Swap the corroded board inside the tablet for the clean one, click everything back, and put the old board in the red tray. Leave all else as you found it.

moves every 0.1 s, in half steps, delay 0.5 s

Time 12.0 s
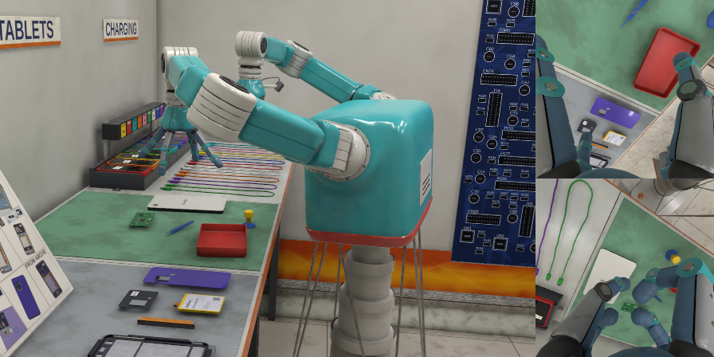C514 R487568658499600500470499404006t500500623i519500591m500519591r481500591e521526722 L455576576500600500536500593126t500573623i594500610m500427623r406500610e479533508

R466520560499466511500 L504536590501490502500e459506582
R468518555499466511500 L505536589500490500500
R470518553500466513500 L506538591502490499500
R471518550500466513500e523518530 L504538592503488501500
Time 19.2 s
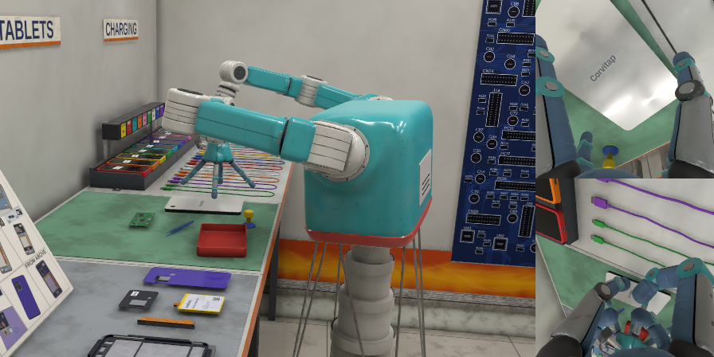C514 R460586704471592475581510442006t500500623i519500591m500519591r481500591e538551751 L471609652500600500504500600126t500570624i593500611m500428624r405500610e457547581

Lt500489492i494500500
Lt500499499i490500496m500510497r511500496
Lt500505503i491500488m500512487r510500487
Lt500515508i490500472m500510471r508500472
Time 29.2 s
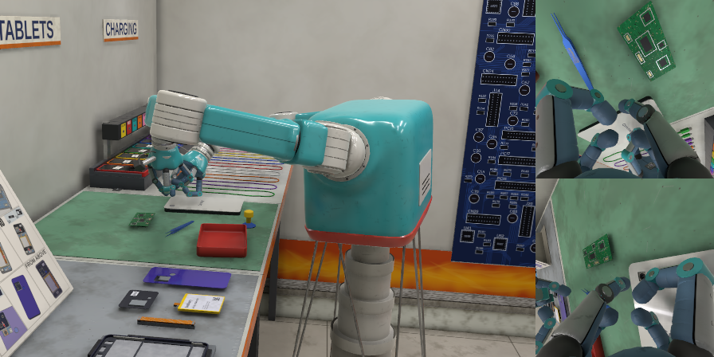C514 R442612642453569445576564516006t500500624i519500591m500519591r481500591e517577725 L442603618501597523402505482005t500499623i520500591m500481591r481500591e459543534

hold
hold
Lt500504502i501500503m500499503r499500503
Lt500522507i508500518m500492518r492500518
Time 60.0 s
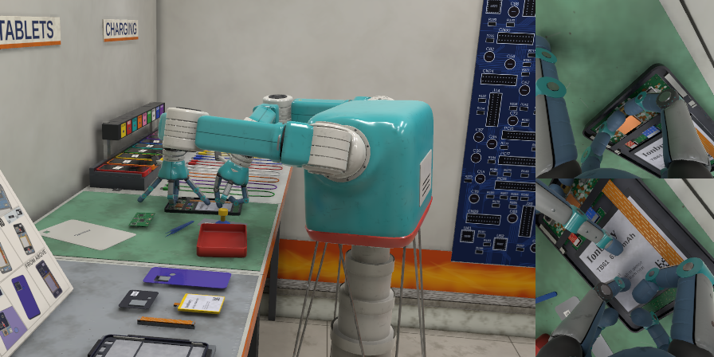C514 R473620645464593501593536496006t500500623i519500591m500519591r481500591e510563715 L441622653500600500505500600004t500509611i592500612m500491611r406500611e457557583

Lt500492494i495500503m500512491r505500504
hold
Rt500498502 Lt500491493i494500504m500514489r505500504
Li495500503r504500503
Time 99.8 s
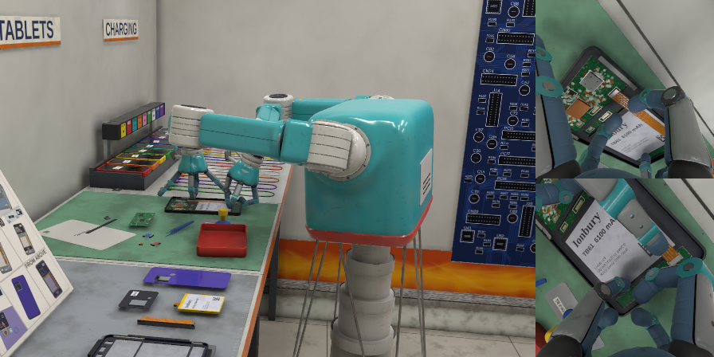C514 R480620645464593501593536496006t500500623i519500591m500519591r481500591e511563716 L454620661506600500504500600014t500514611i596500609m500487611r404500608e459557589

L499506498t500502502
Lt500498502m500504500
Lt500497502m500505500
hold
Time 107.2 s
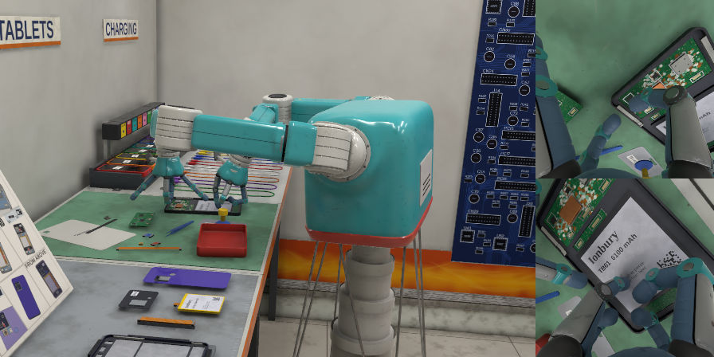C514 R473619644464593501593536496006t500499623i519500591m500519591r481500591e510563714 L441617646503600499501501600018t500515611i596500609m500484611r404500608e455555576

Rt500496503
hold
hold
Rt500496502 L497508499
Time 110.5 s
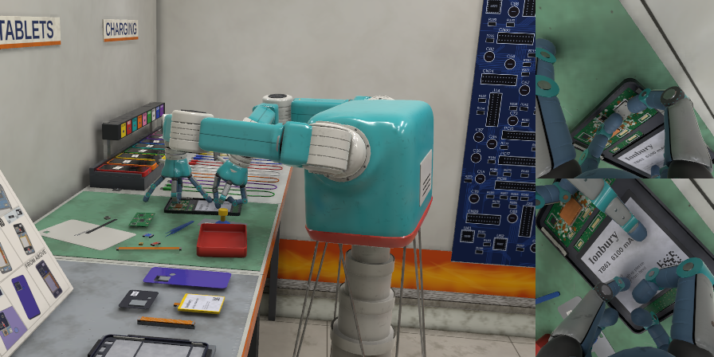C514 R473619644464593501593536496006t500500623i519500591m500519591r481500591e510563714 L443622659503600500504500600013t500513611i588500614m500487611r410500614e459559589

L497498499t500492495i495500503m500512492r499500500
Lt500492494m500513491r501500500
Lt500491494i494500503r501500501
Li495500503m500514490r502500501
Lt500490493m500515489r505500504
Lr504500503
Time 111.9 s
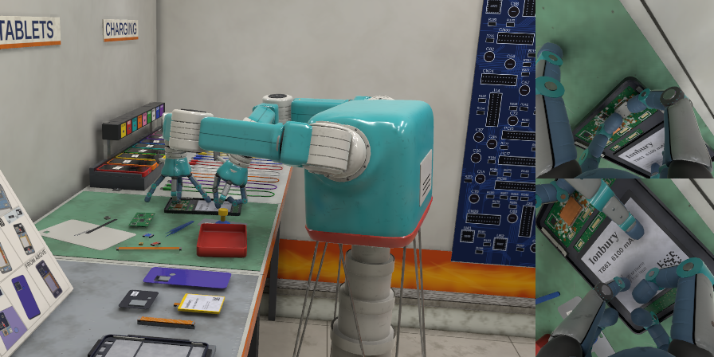C514 R473619644464593501593536496006t500500623i519500591m500519591r481500591e510563714 L443621659503600499504500600013t500513612i582500619m500487611r415500617e459558589

L487494492500486500500t500490492i499500500m500515489
L473488482500472500500t500492494i499500500m500512492
L459488474500468500500t500494496m500510494
L453494468498468501500t500495496m500508495
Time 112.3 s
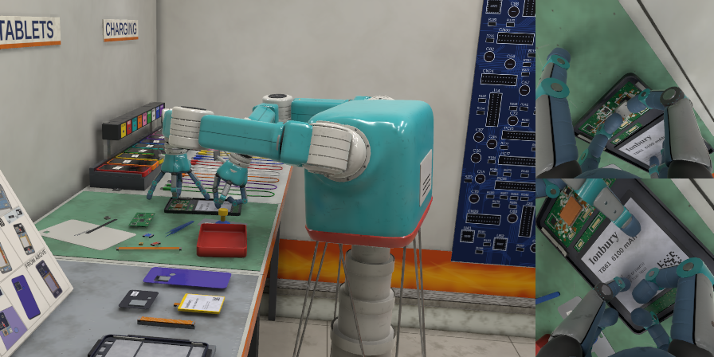C514 R473619644464593501593536496006t500500623i519500591m500519591r481500591e510563714 L443619659503600499504500600013t500513612i577500621m500487611r417500619e459557589

L450498466498468501500t500496497m500506496
L450498466501468502500i503500499m500505497r499500499
L450498466501468502500t500497498i505500498r498500499
L450500466498468501500i506500497m500504497r497500498
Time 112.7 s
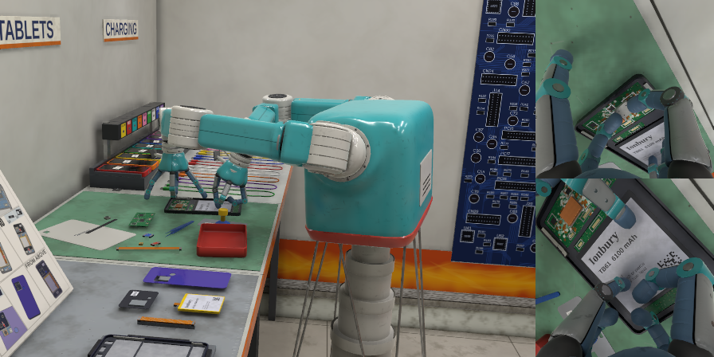C514 R473619644464593501593536496006t500500623i519500591m500519591r481500591e510563714 L439617657503600500490500600013t500513612i575500622m500487611r417500619e458556586

L448500467498468501500i506500497m500504498
L450500466499468503500t500498498i506500496r495500496
L450504466499468503500i506500497m500503498
L453510468500468500500i505500497r493500495
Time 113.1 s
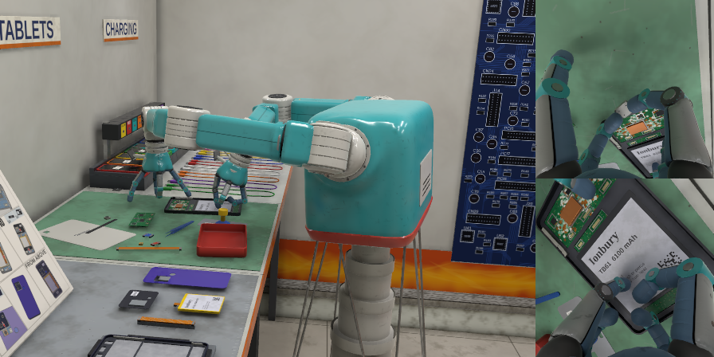C514 R473619644464593501593536496005t500500623i519500591m500519591r481500591e510563714 L428617649502600500466500594013t500513612i576500621m500487612r417500619e457556582

L464516476500468500500t500498499
L478518486498470501500i502500498
Rt500498502 L490516495499482503500r496500497
L497516499
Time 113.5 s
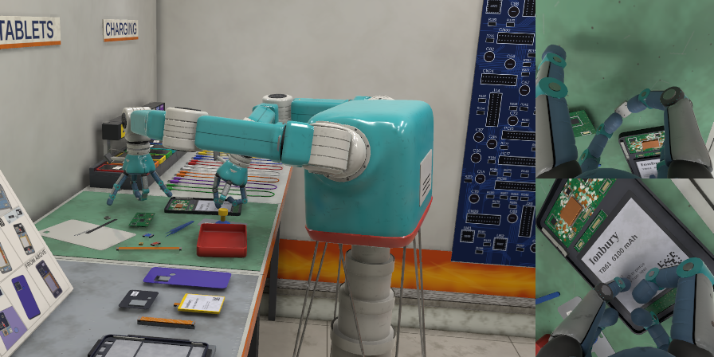C514 R473619644464593501593536496005t500500623i519500591m500519591r481500591e510563714 L417617642501600500444501583013t500513611i583500618m500487612r415500618e456557581

L499512498500500500500i502500499
L500508500m500502499
L501506502t500499500i499500500m500501500r501500500
L498506501t500501500i498500501m500499500r501500501
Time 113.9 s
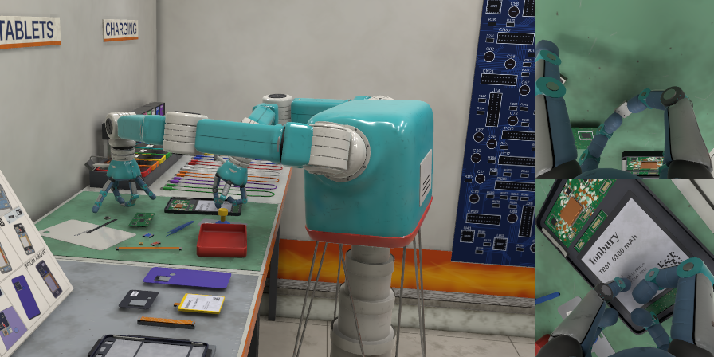C514 R473620644464593501593536496005t500501623i519500591m500519591r481500591e510563714 L410620638501600500427501568013t500513611i587500615m500487611r410500614e456560582

L498504501t500503500m500498500
L500504500t500504500m500496500
Rt500497502 Lt500504500m500496500
hold
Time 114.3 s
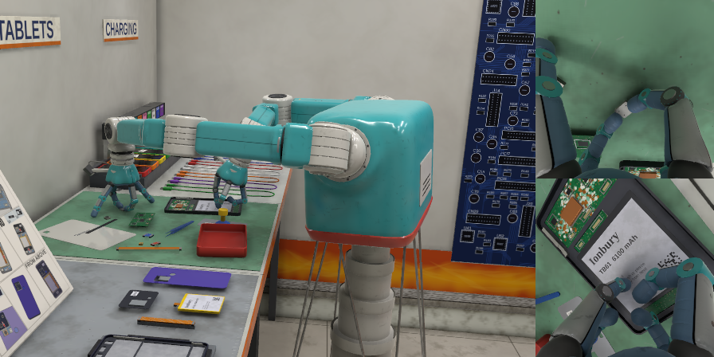C514 R473619644464593501593536496005t500501623i519500591m500519591r481500591e510563714 L410623638501600500426501568013t500513611i590500614m500487611r408500612e456561582

Lm500498500
Li497500502
hold
hold
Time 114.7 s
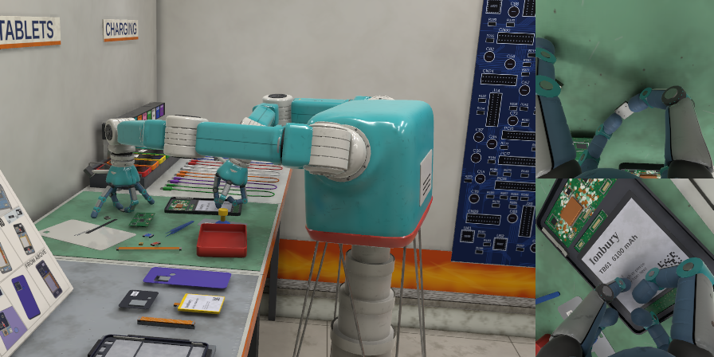C514 R473619644464593501593536496005t500501623i519500591m500519591r481500591e510563714 L410623638500600500426500568018t500516611i589500614m500485611r408500613e456561582

Rt500496502 L500488500i497500503
L503476501501498497500t500499499i506500496m500501499r496500496
L513472506502488499500t500499500i507500494m500501500r497500497
L529476509500476500500i506500495r497500497
L543482515500470500500i503500497r498500498
L555490519500468500500i503500497r498500498
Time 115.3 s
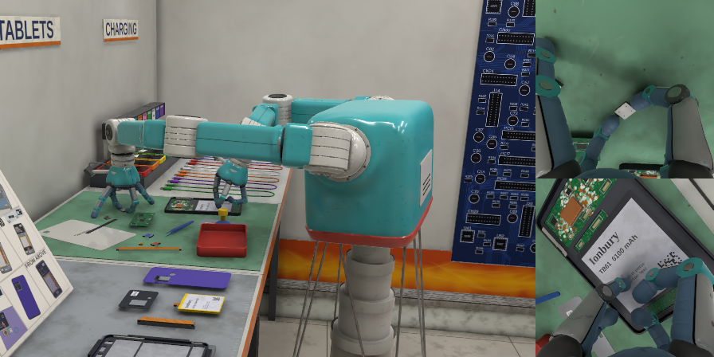C514 R473619644464593501593536496005t500501623i519500591m500519591r481500591e510563714 L410623637500600499426501568022t500518611i589500614m500482611r408500613e456561582

L562496519500468500500
L562498521499468498500
L562498521499470498500r496500497
Rt500497503 L562498521500470500500
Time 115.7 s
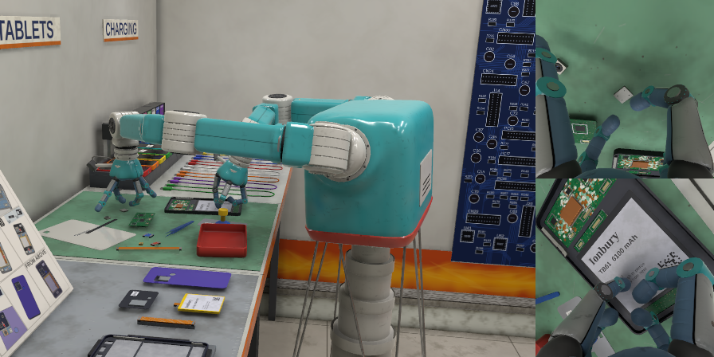C514 R473620644464593501593536496006t500500623i519500591m500519591r481500591e510563714 L415618639501600500419501558021t500517611i593500611m500483611r409500613e455557579

L562500519500468500500
L560502520500468500500r497500497
L548504515499468498500r497500497
Rt500496502 L534504512499472498500r497500497
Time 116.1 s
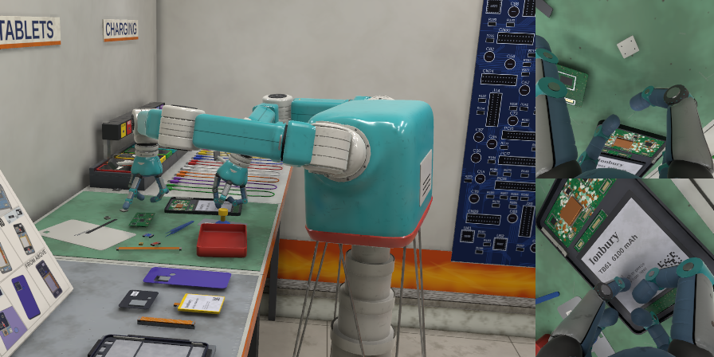C514 R473620644464593501593536496006t500500623i519500591m500519591r481500591e510563714 L429617643501600500407501537021t500517611i593500612m500483611r410500614e455554576

L515502507500482500500r498500498
Rt500495502
L498498501
Lr498500498
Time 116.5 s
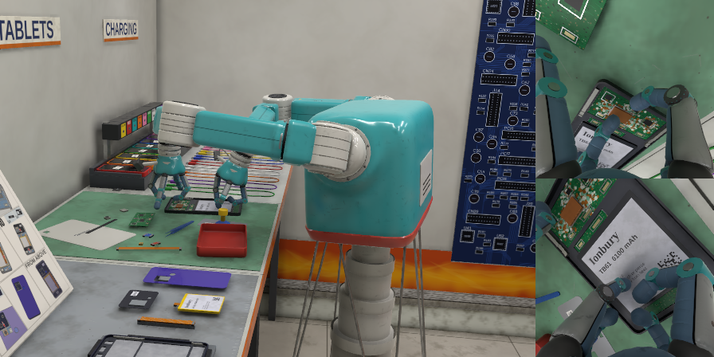C514 R473619644464593501593536496005t500501623i519500591m500519591r481500591e510563714 L442617647500600500401500514021t500517611i593500612m500483611r407500611e455553576

L500500500r498500498
L500508500r498500498
L500516500
L498518501
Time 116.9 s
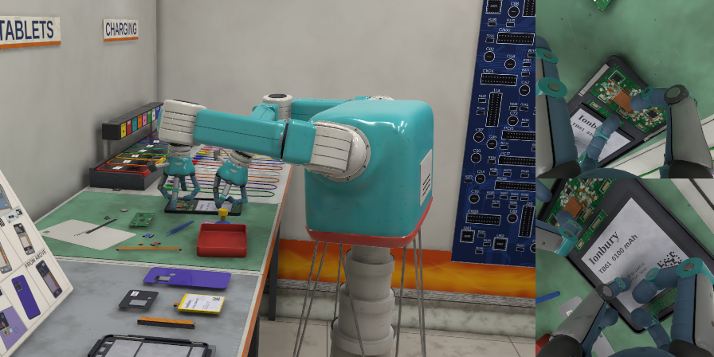C514 R473619644464593501593536496006t500500623i519500591m500519591r481500591e510563714 L445618648500600500400500503021t500517611i593500612m500483611r408500612e455553577

L498516501r496500497
L500510500
Rt500497503 L500506500
Lr497500497
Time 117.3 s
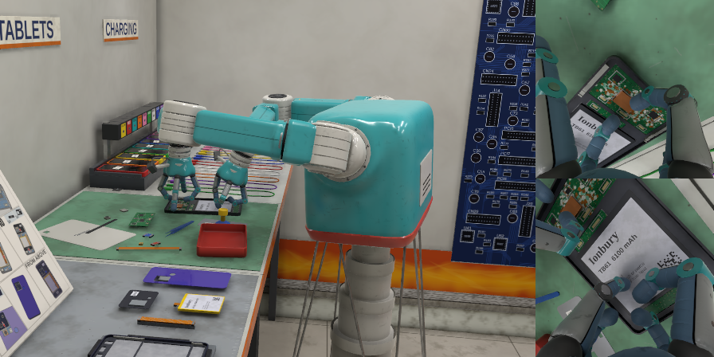C514 R473620644464593501593536496006t500500623i519500591m500519591r481500591e510563714 L446620648500600500400500503021t500517611i593500612m500483611r410500614e455553577

Lr497500497
Lt500496500m500505500
Rt500496502 Lt500495500
Rt500495502 Lt500495500m500505500
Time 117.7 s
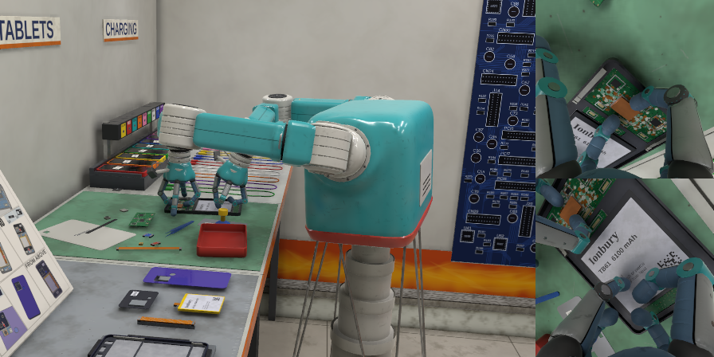C514 R473620644464593501593536496006t500500623i519500591m500519591r481500591e510563714 L446622648501600500400501503021t500517611i593500612m500483611r407500611e455555577

Lm500506500
Lt500498499m500503498
Lt500496496i502500498m500506495r498500498
Lt500494496i501500499m500508495r499500499
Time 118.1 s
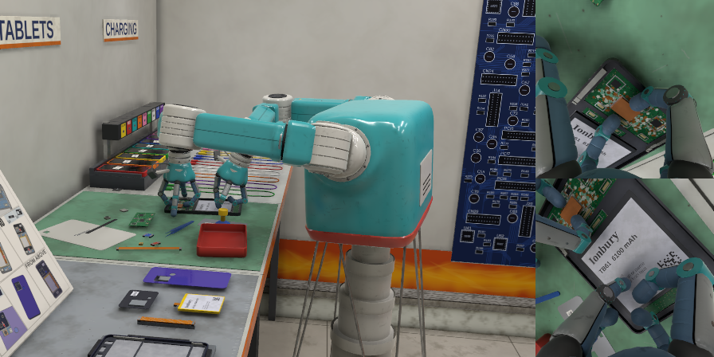C514 R473619644464593501593536496005t500501624i519500591m500519591r481500591e510563714 L446622648500600500400500503015t500514611i593500612m500486612r407500612e455555577

Lm500507496
Li501500499m500508496r499500499
Li501500500m500509495r499500500
Rt500497503
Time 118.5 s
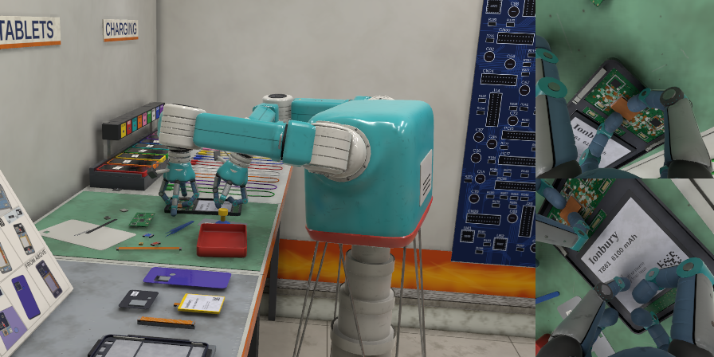C514 R473620644464593501593536496006t500500623i519500591m500519591r481500591e510563714 L446622648500600500400500503013t500513612i593500612m500487612r407500612e455555577

Lt500493495i499500500m500511493r501500500
Lt500492495i498500501r502500501
Rt500496502 Li495500503m500512492r505500503
L498500501t500491494i495500504m500513491r505500504
Rt500495502
Rt500496502 Lt500490493i495500503m500515490r505500503
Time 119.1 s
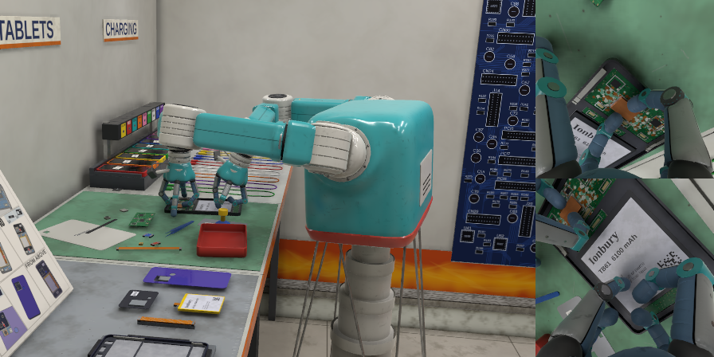C514 R473619644464593501593536496006t500500623i519500591m500519591r481500591e510563714 L446622648500600500400500503013t500513612i591500613m500487612r409500613e455555577

hold
Lt500489492i498500501m500516488r502500501
Li496500502m500517487r504500502
L500498500t500488491i495500503m500518486r506500503
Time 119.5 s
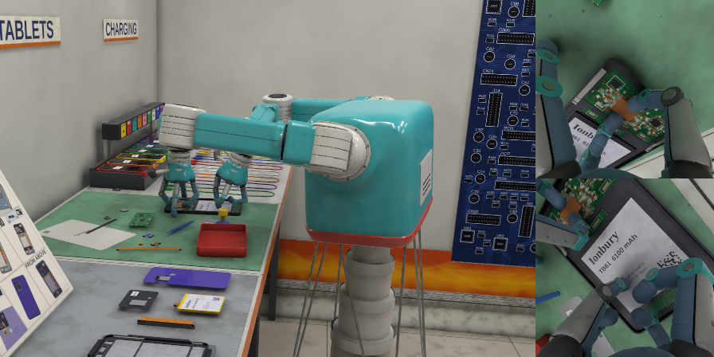C514 R473619644464593501593536496006t500500623i519500591m500519591r481500591e510563714 L446622648501600500400501503013t500513612i587500616m500487612r413500616e455555577

L500496500
L498490501t500487490i494500503r506500503
L498484501
L500480500
L499486498i497500501m500519485r504500502
hold
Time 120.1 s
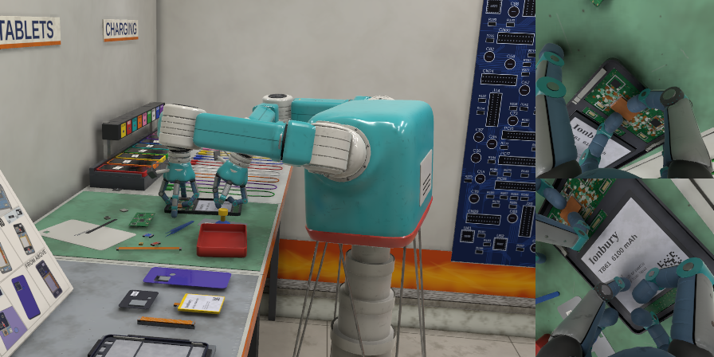C514 R473620644464593501593536496006t500500623i519500591m500519591r481500591e510563714 L446622648500600500400500503013t500513612i582500619m500487612r418500618e455555577

hold
hold
L477492489500508500500t500490493m500515489
Rt500497502 L451486475500516500500t500492494m500512491
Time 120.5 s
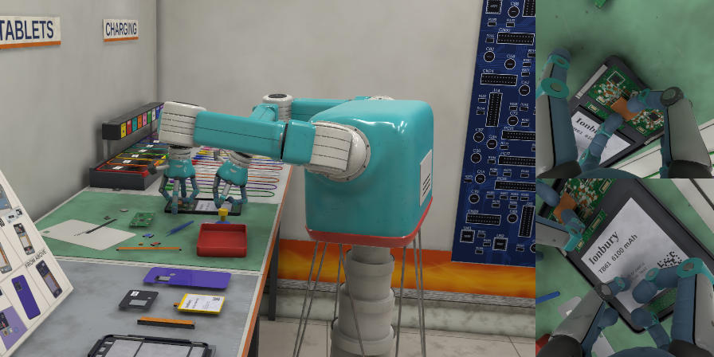C514 R473620644464593501593536496006t500500623i519500591m500519591r481500591e510563714 L446619648500600500400501503013t500513612i577500621m500487612r422500621e455553577

L430488463499518498500t500494495m500510493
L419496456499518498500t500495496m500509494
L413500452500518500500t500495497i501500500m500507495r499500500
L413500450500520500500t500496497i504500499m500506496r497500499
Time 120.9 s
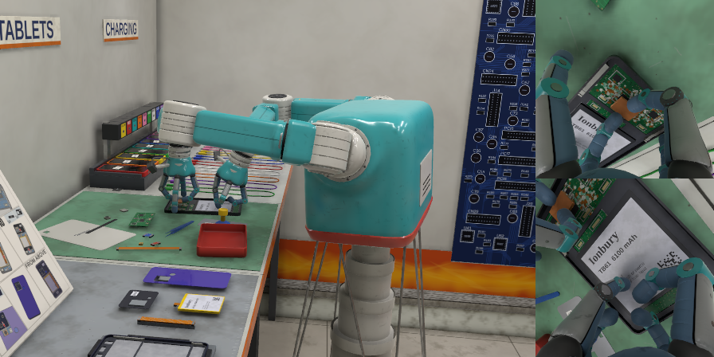C514 R473620644464593501593536496006t500500623i519500591m500519591r481500591e510563714 L444618647500600500400500506013t500513612i575500622m500487612r424500622e455553576

L413502452500520500500i506500498r495500498
Rt500498502 L419506454500520500500t500496498i506500497m500505497r494500497
L438514467501520502500t500497498i506500497r494500496
L459520478501518502500i505500496r494500496
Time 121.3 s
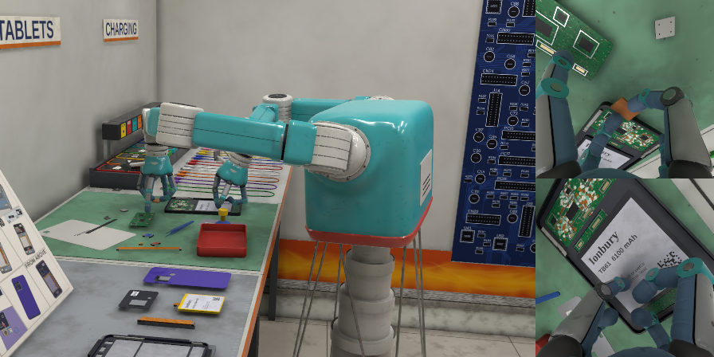C514 R473620644464593501593536496006t500500623i519500591m500519591r481500591e510563714 L427617638501600500402501519013t500513612i575500622m500487612r424500622e454554572

L479520488500510500500i505500497r495500497
L493516498500504500500i504500497r496500497
L499512503m500504497r497500498
L500508500t500498499m500503498
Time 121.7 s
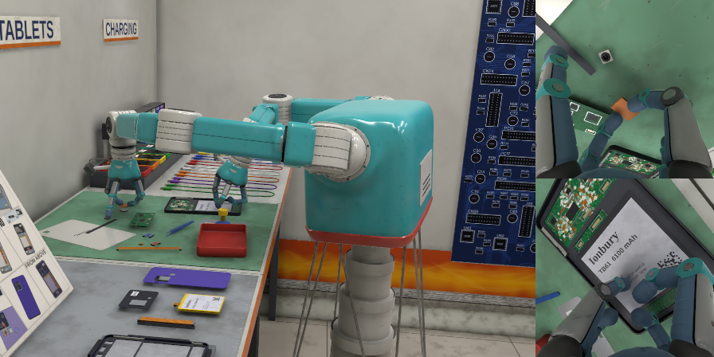C514 R473619644464593501593536496005t500500623i519500591m500519591r481500591e510563714 L410618629501600500406501534013t500513612i582500619m500487612r418500619e454557572

L500508500t500499499i499500501m500501499r500500501
L499508498t500501500m500499500r501500501
Rt500497502 Lt500503500i497500502m500498500
L497506499t500504500m500496500r500500499
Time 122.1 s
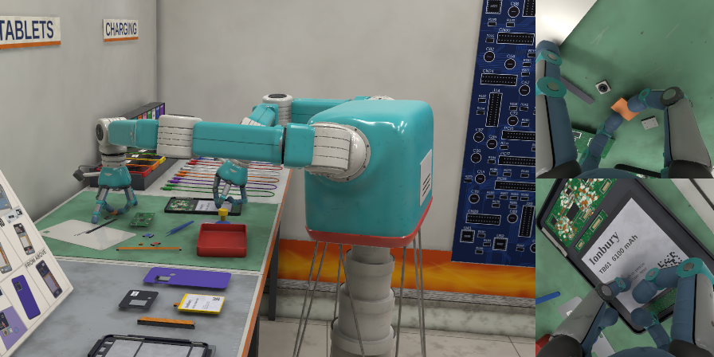C514 R473619644464593501593536496005t500501623i519500591m500519591r481500591e510563714 L407622628501600500408501539013t500513612i587500616m500487612r413500616e454560574

Lt500505500m500495500r501500500
L499506498r502500501
Lm500497500
Li496500503
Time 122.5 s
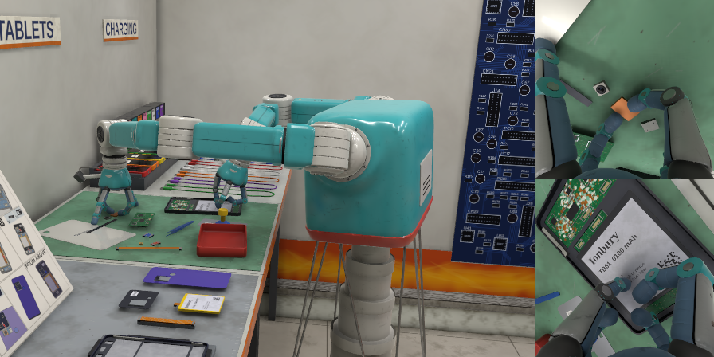C514 R473619644464593501593536496005t500500623i519500591m500519591r481500591e510563714 L407623628500600500408500539014t500514612i589500615m500487612r412500615e454560574

Li495500503
Li494500504r503500502
Rt500497502 L499504498r503500503
L499492498i494500504r504500503
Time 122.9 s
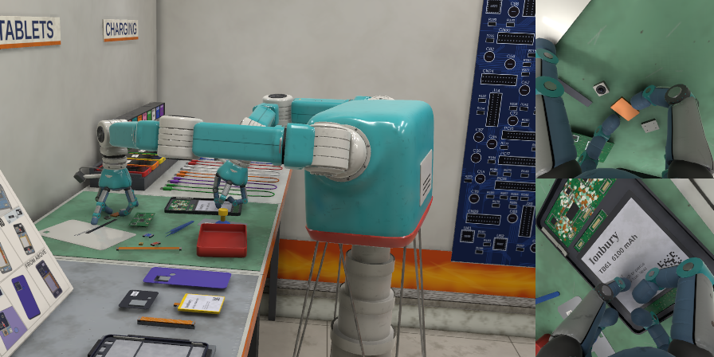C514 R473619644464593501593536496005t500500623i519500591m500519591r481500591e510563714 L407623628500600500408500539024t500519612i589500615m500482612r412500615e454560574

L502476499i493500504r505500503
L523452498r503500502
L540438494t500499500i505500497r495500496
Rt500496503 L530458494t500499499i510500494r491500493
L510486499i512500492m500501499r491500493
Lr492500494
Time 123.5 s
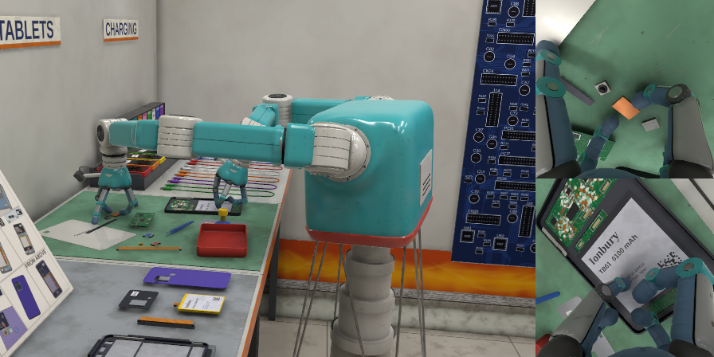C514 R473619644464593501593536496005t500501623i519500591m500519591r481500591e510563714 L407621628501600499408501539024t500519612i584500618m500481612r415500617e454559573

Lr496500497
Li502500498r498500498
Lt500506505i499500501m500494505r502500502
Lt500522513i491500506m500477513r509500507
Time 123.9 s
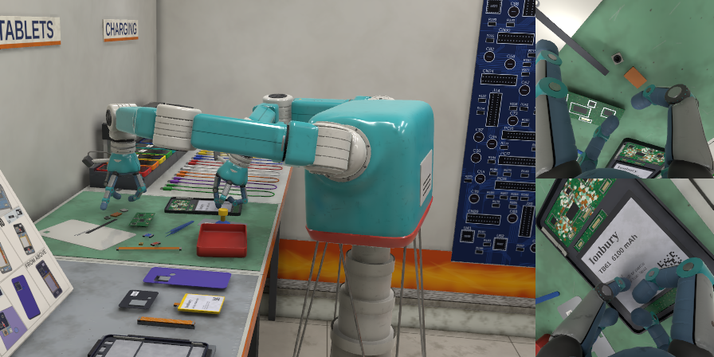C514 R473619644464593501593536496005t500501623i519500591m500519591r481500591e510563714 L413612627501600500408501538023t500518611i591500614m500481612r410500613e454553567

Rt500495502 Lt500538514i484500510m500460514r517500511
Lt500544508i482500510m500453508r520500512
Lt500535501i486500507m500463500r515500508
Lt500521497
hold
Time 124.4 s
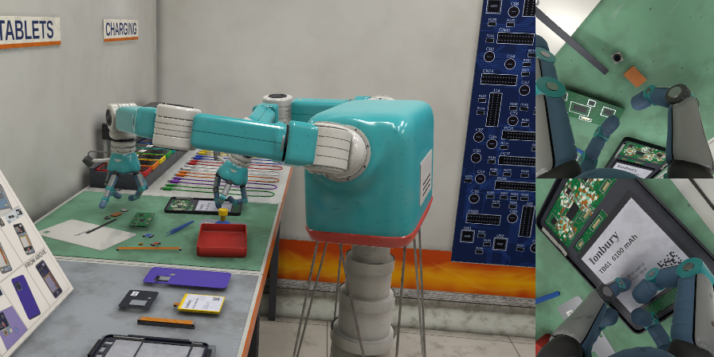C514 R473619644464593501593536496005t500501623i519500591m500519591r481500591e510563714 L413612627501600500408501539028t500521614i592500612m500480613r406500610e454553567

hold
L514484497500486500500t500496499i495500500m500504499r505500500
Rt500497503 L532468495500474500500t500487500i488500500m500512500r513500500
Rt500497503 L554470492500468500500i488500500m500512500
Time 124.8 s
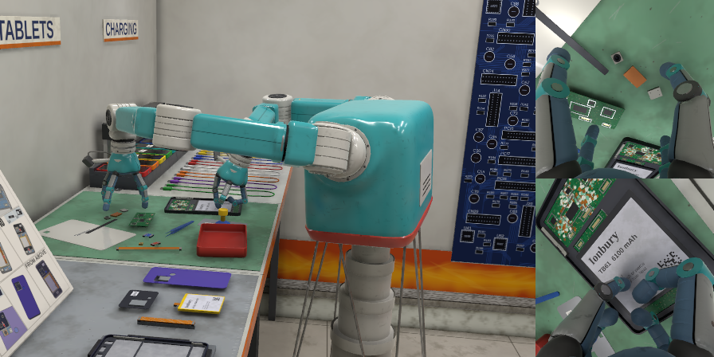C514 R473620644464593501593536496006t500500623i519500591m500519591r481500591e510563714 L413612627501600500408501539121t500567625i575500622m500433625r425500622e454553567

L573482490500468500500t500489500i489500500m500512500r511500500e504470456
L581492489500468500500t500494500i489500500m500511500r511500500
L583498488499468498500t500495500i489500500m500512500r512500500
Rt500496502 L583500488499470498500t500496500i489500500m500512500r512500500
